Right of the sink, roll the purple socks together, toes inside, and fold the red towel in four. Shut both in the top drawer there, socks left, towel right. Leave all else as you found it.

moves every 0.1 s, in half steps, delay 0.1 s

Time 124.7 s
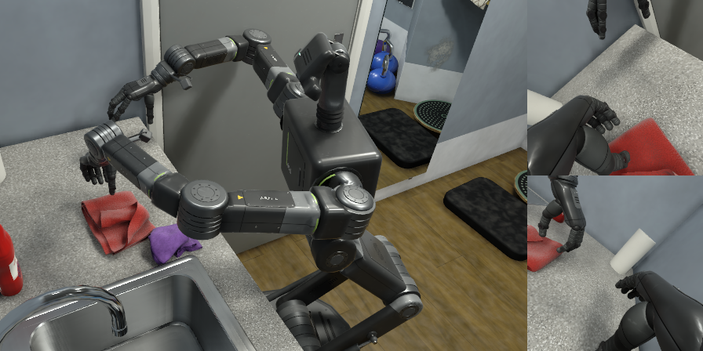C540 R424723571474595484418470451096t515488623i521605624m504605625r487602623l471599605e511694647 L419734512506599492551490415042t515482625i521425625m504425625r488424622l472422609e486687444

Rt500512501i500489501m500487500r500489500l500489503 L503530499
Rt500514501i500488500m500488500r500489500l500490500 L502542501
Ri500489500m500488500r500489500l500492499 L502548501
Ri500489500m500488500r500489500l500494499 L501546498
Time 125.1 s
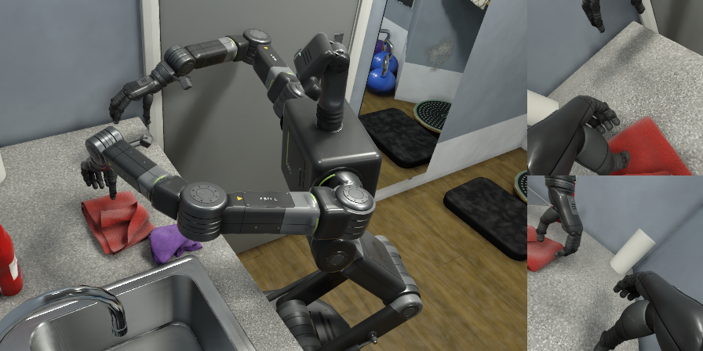C540 R424723571474595484418470451079t515499626i521593626m504592625r487594622l473584611e511694647 L419740512506599492551490415042t515482625i521425625m504425625r488424622l472422609e486689444

Rt500503498i500489500m500488500r500489500l500499499 L503540499
Rt500508500i500489500m500489500r500489500l500497500 L503528499
Rt500511500i500494500m500495500r500494500 L503520499t500498500i500502500m500502500r500503500l500502500
Rt500512500i500495500m500497500r500495500 L505516496t500495500i500505500m500505500r500505500l500505500
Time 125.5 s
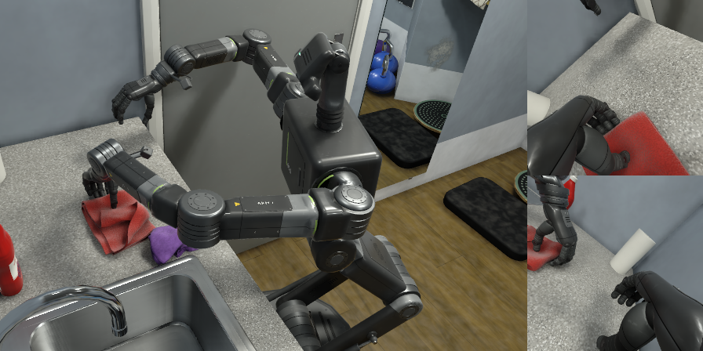C540 R424723571474595484418469451056t515507624i521579626m504577625r487580622l473578609e511694647 L419747513505599492551490415042t515482624i521425625m504425625r488424622l472422609e486694444

Rt500501500i500498500r500496500 L504514493r500505500
Rt501508499i500492499m500496499 L505514491i500505500m500505500r500506500l500505500
Rt500501500i500498500m500499500 L505514491t501496500i500505500m500505500r500506500l500505500
Rt500502500i500499500 L506516489t501496500i500505500m500505500r500506500l500505500
